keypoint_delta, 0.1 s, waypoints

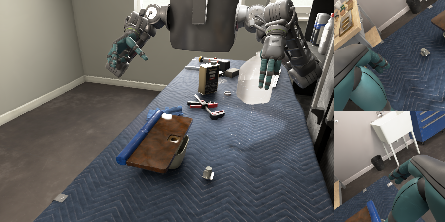R -135 219 822, 40 57 -72, -89 5 -46, 96, tips 15 -12 123, 24 105 124, 6 106 125, -10 40 72. L 318 261 732, 0 100 0, 34 0 94, 96, tips 15 12 123, 24 -105 124, 6 -106 125, -10 -40 66. Camera 530, 0 46 89, 100 1 0

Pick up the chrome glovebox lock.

R504500498493500496506499503t500512501i500485501m500488500r500500494 L498505496497500493502500507t500488501i500515501m500512500r500500500
